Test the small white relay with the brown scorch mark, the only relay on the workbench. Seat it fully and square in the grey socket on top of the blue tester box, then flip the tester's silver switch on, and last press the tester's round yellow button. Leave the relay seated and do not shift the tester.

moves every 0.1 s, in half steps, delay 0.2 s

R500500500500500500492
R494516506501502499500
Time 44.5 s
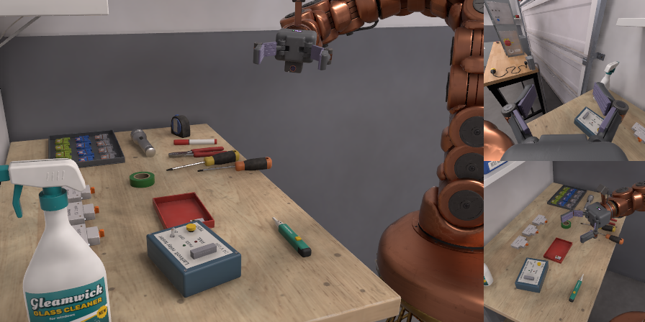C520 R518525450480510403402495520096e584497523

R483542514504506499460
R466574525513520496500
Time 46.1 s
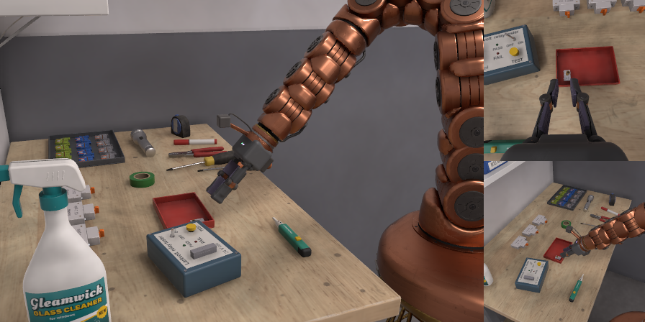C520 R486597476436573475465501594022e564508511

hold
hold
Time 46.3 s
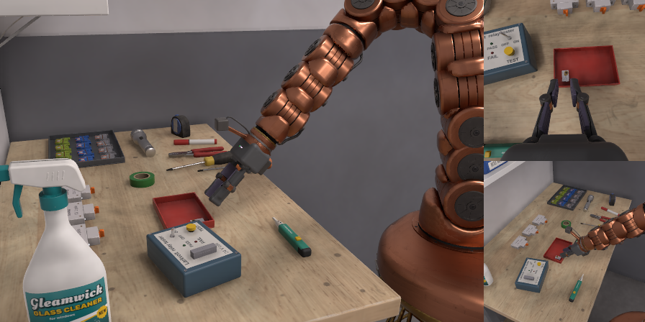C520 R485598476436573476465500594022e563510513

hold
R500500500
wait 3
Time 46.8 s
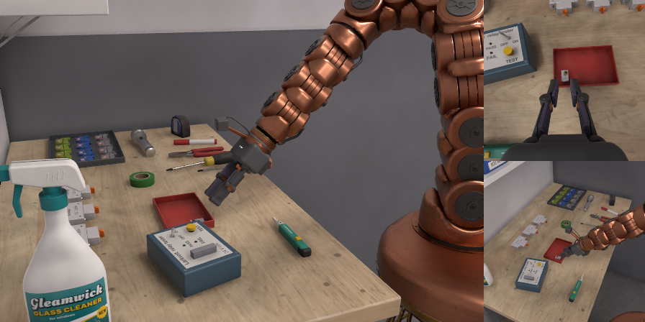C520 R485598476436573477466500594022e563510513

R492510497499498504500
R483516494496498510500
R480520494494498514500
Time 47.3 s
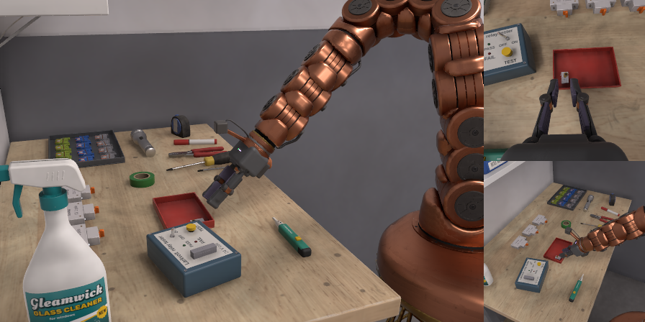C520 R483600475433570475465500594022e564521521

R483520494494498511500e488542517
R486526494e482530507
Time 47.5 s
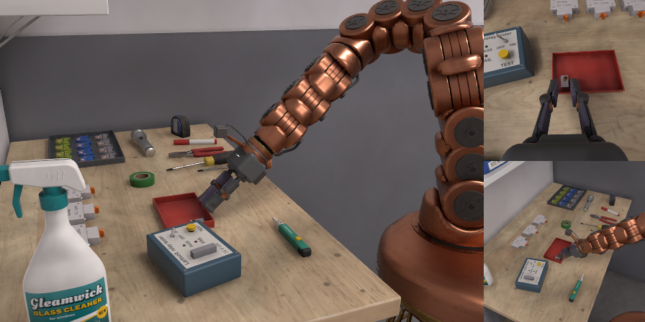C520 R481602475430566474465500594022e564526523

R490522496e482520501
R493518496e486514500
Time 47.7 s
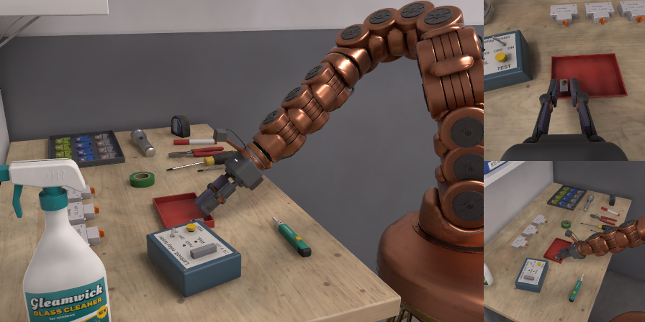C520 R479604475427562472464500593022e563531525

R496512499e489508500
R496510499e490506498
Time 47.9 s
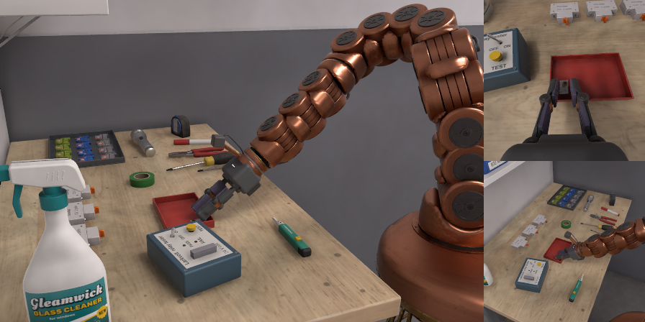C520 R478607474427562471464500593022e560533525

R499506499e494502497
Re499500499
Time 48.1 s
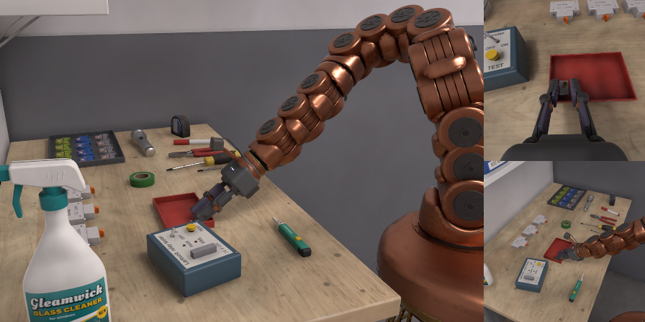C520 R477608474427562471464500593022e560534525

hold
R500500500500500500488
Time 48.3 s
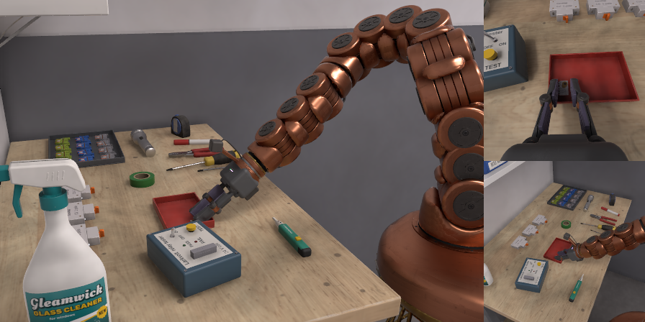C520 R477609474427562471464500593022e559534525

hold
hold
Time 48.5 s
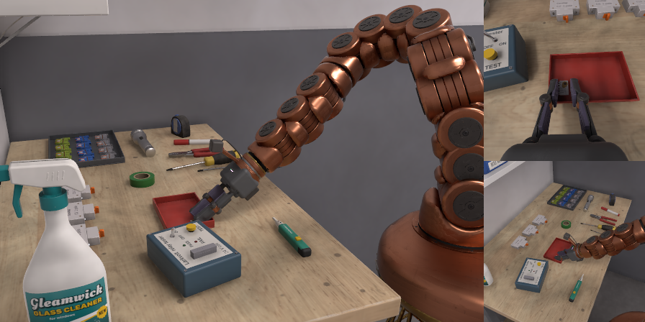C520 R477608474427562471464500593022e559534525

hold
hold
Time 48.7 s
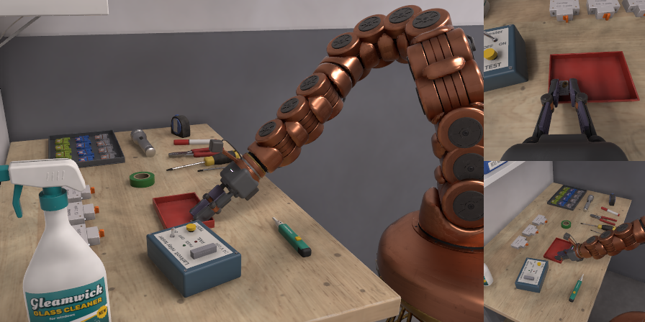C520 R477608474427562471464500593017e559534525

R500500500500500500493
hold
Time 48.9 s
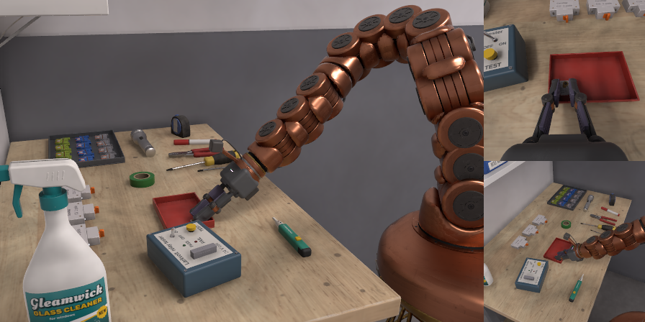C520 R477608474427562471464500593016e559534525

hold
R499478501501498501500
R500458503506492503500
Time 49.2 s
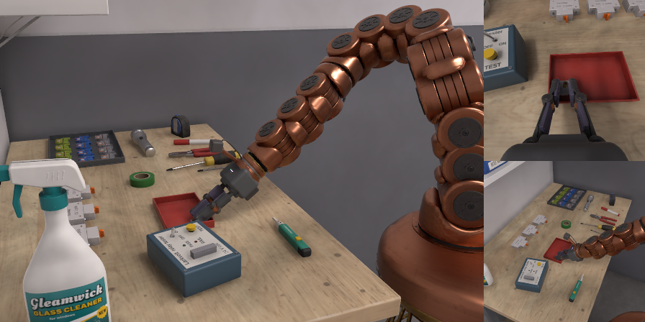C520 R477608474427562472464500593016e559534525

R506452500523464509500
R510460496541432516500
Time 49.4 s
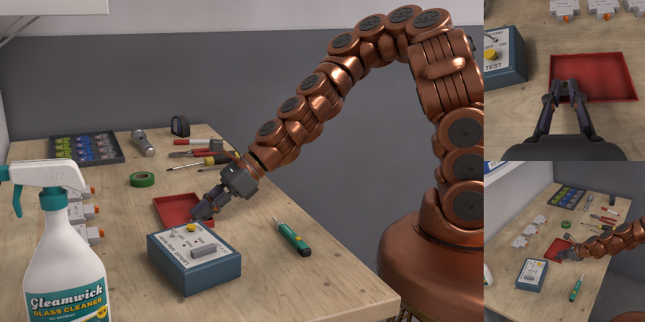C520 R477606474427562471463499593016e560529524

R516474493551414523500
R520490489551408526500
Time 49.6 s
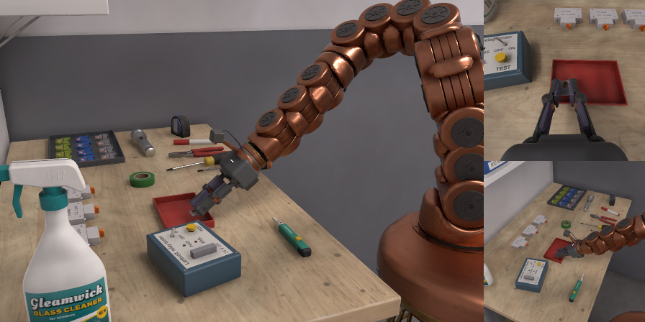C520 R478602474428562468454493589016e560526523

R521500490548408529500
R521504493546408533500
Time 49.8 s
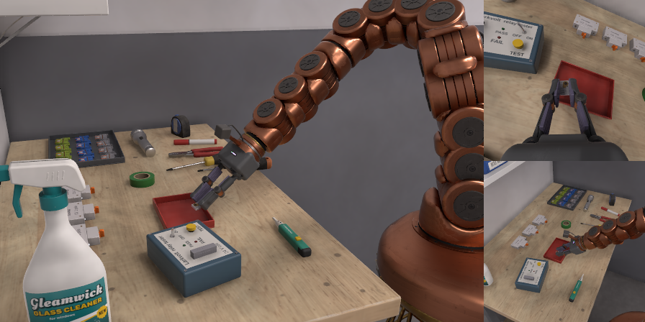C520 R479599473434563459432474568016e561521523

R521506493542410534500
R521506496538412536500
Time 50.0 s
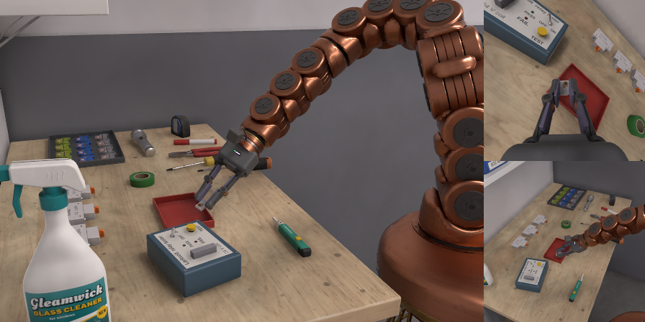C520 R482598472445565448417453529016e560522527

R520506497533414537500e477510505
R520506495529414539500e463490494
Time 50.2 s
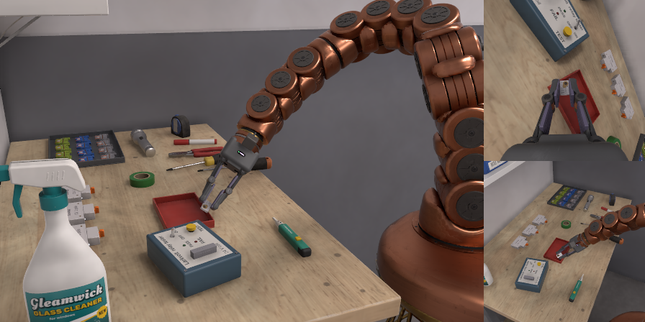C520 R484599471452566443418443503016e560524528

R517504495528414540500e456484487
R514502495524414541500e452486482
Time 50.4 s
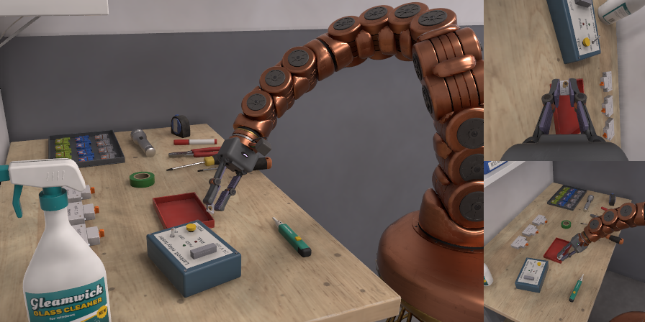C520 R486599471461568438430434472016e558525529

R513502499521414544500e454488481
R513504496516412545500e456498481
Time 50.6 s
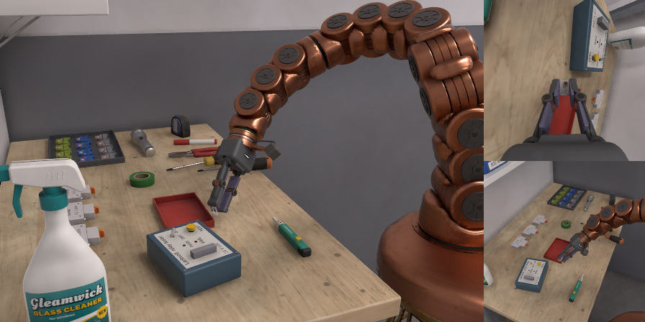C520 R488600470471569434453430447016e554524527

R511504497514412545500e452496477
R510504496509412544500
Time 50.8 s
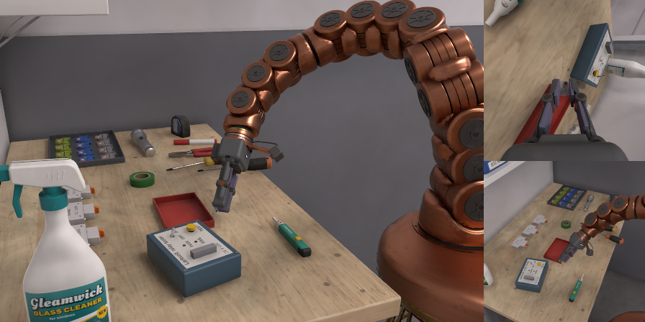C520 R490600470483571432491430429016e548522525

R507504496508412545500
R509504494505410545500
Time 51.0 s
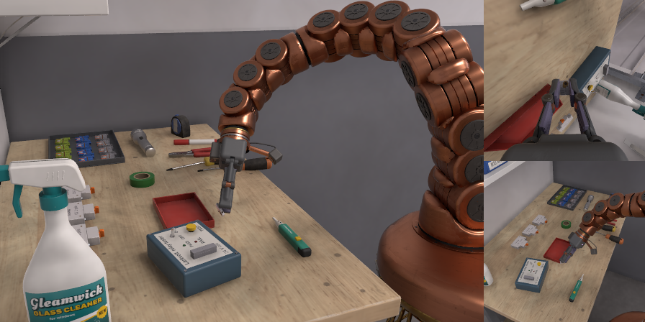C520 R491600470491572431517433428016e545522523

R507504493502410545500
R506504492498406547500e443492453
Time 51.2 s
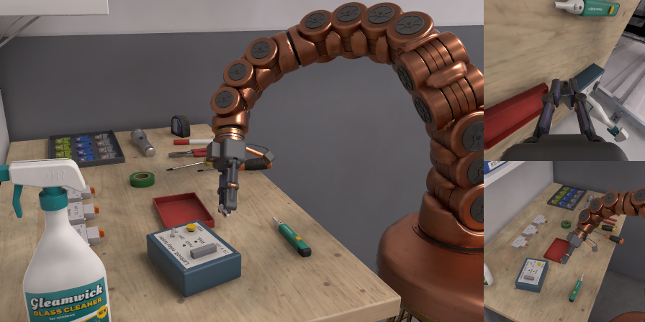C520 R492601469501573432549440436016e541522520

R506506489494404548500
R506506489489402547500
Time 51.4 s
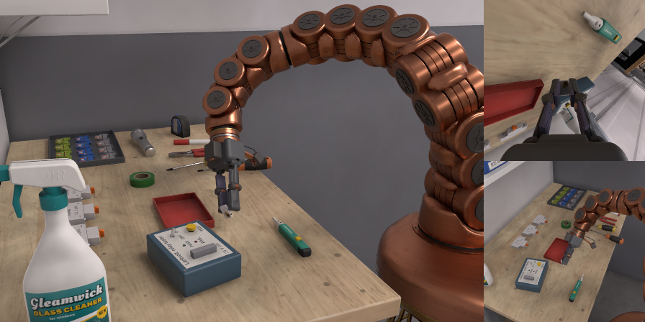C520 R492601469510575434575451456016e536523516

R506506486488402545500
R507514485487408541500
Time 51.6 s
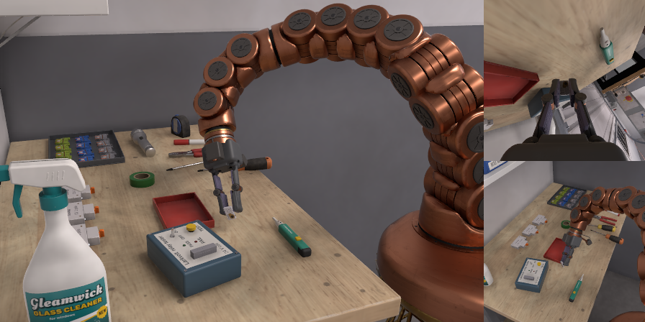C520 R493601468521576439595469495016e528522508

R509522486485418534500
R507528490488444522500
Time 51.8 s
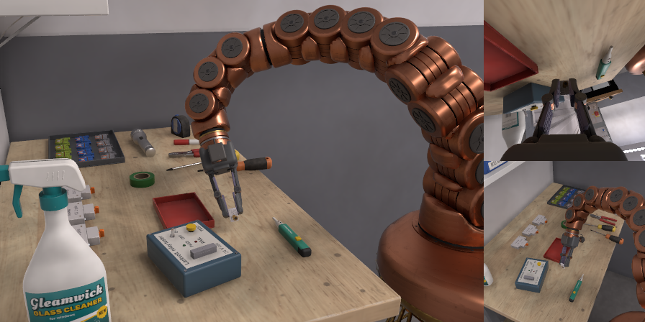C520 R494602466528577443596481521016e526522505

R503530494494472511500
R501526499
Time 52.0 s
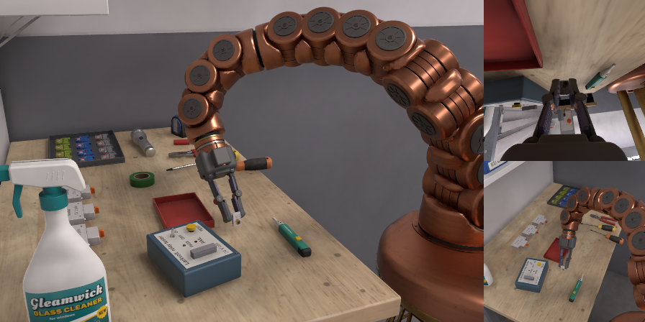C520 R495604465535578449587494550016e522522500

R500518500
hold
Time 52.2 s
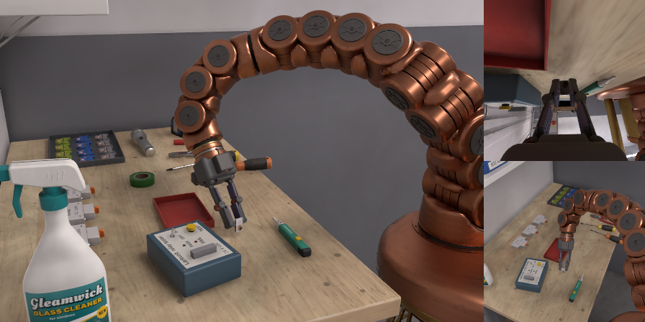C520 R495607464537579451580500560016e520524498

R500504500
R500504500501500501500
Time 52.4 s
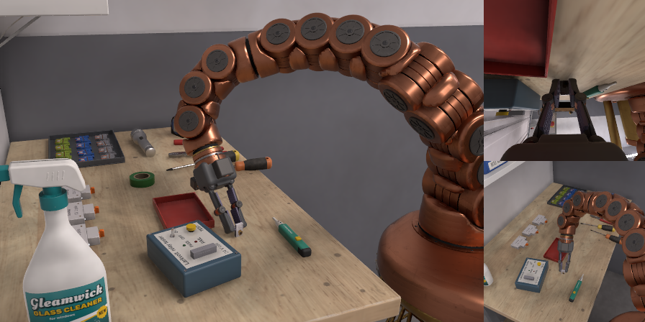C520 R495609464537578451580500560016e519525498

hold
hold
R500500500500500500500
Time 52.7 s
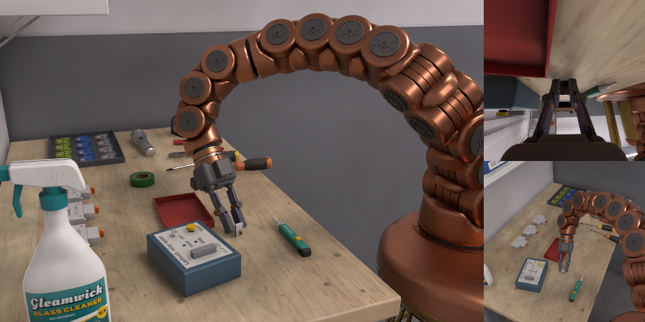C520 R495609464537579451580500560016e519525498

hold
hold
hold
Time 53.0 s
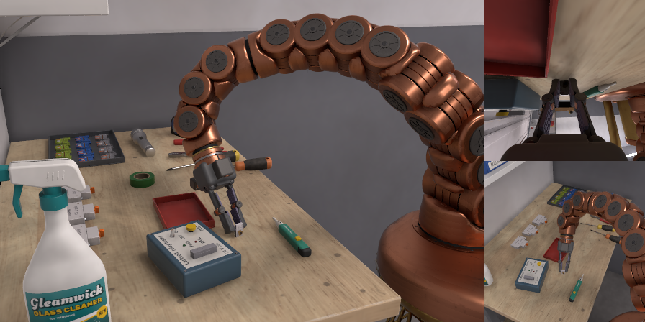C520 R495609464538578451580500561016e519525498

R500500500500500500512
hold
hold
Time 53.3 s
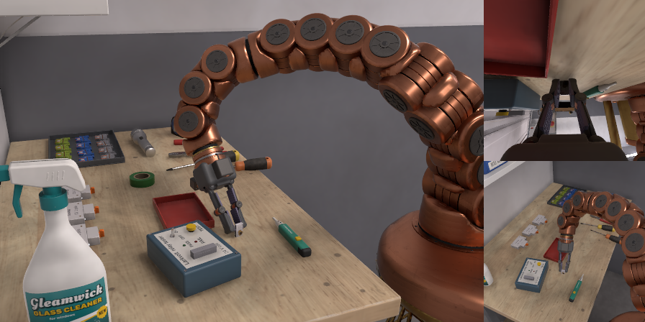C520 R495609464537579451580500561016e519525498

hold
R501500501500504500506
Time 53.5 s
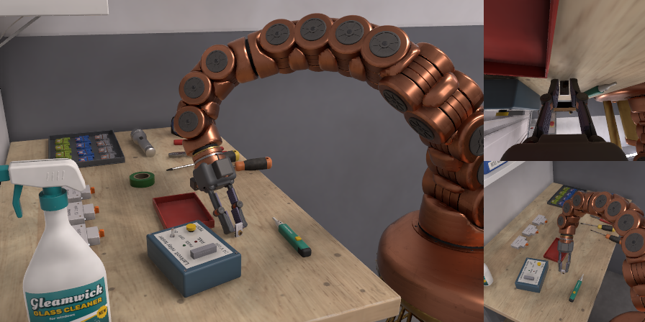C520 R495609464538579451580500561023e519525498

R501500501501516501500
R504498504501530501500
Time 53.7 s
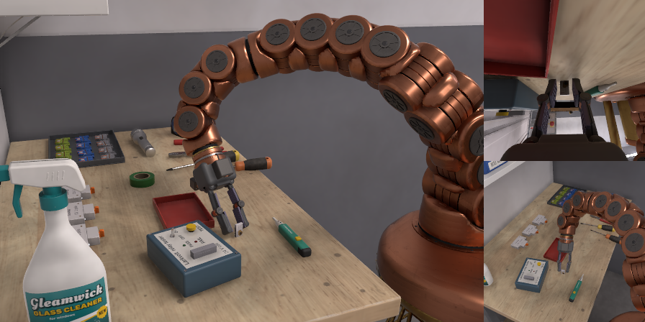C520 R495609464537579451580500561028e519525498

R507498504500550500500
R507496504499564501500
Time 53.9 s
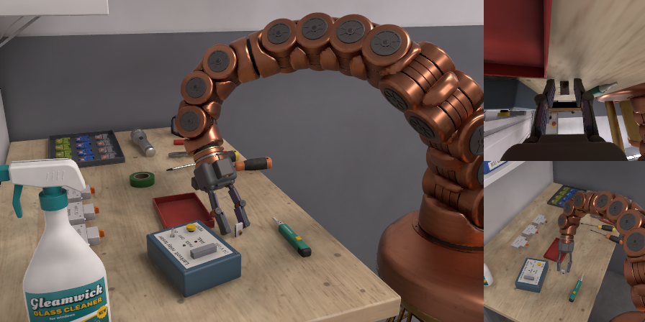C520 R495609464535579450582500557034e521525500

R510494502500568503500
R510496502501566501500
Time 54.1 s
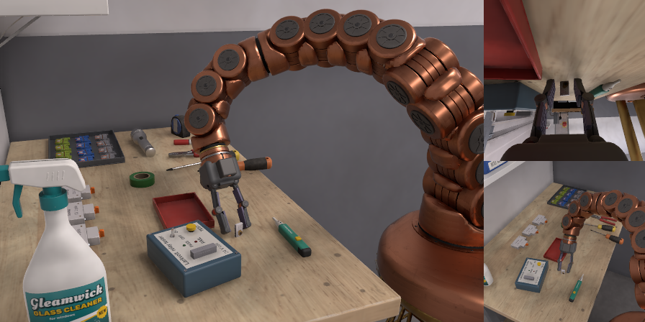C520 R496609465523579443593500537034e531524510

R508496500500566500500e584492549
R507498502499566501500
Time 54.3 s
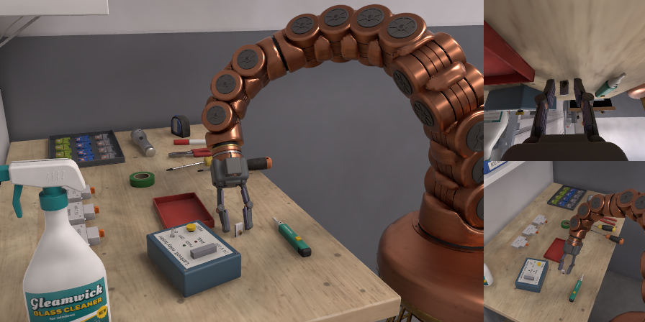C520 R497608465508579440599500514034e540523517

R507496499500566503500
R509500497500568500500
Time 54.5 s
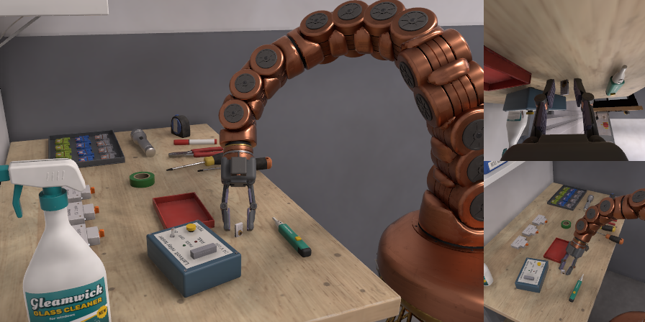C520 R498608464494579440600500491034e548522521

R509502497500570500495
R507502496500572500500
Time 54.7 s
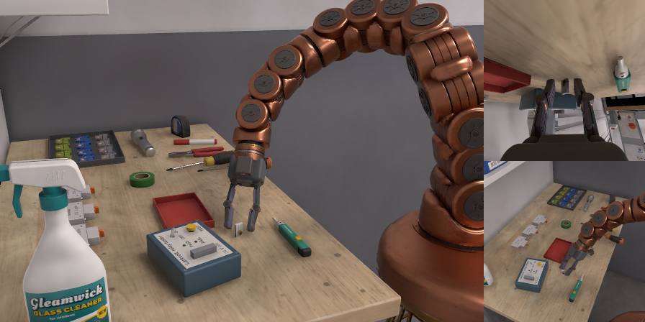C520 R498608464484579442597501474034e551520521

R507504496500568500488
R506504497500552500500
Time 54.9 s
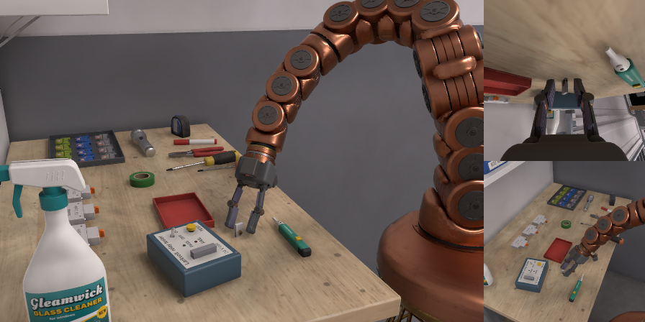C520 R499608463467580449584501446033e557514516

R503502500500534500477
R500500500500518500500
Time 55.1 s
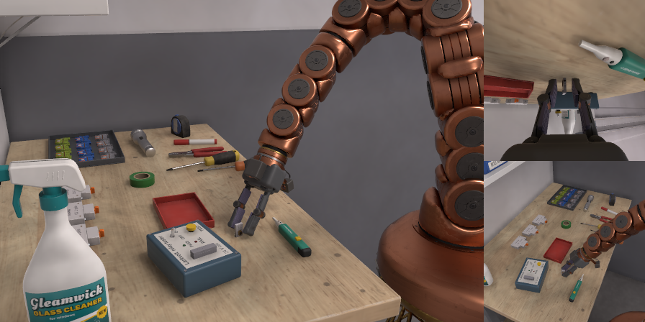C520 R500609463458580456573500431023e558513513

hold
hold
